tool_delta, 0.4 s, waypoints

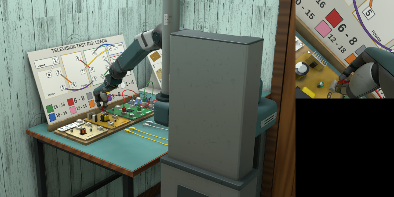R -209 642 1822, 5 99 12, -74 -5 67, 2, tips 13 35 124, 17 58 126, 7 45 63. Base. Camera 698, 0 31 95, 100 0 0

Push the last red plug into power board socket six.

R501498503499498498498t503515496i501485495m500500500 B499500499
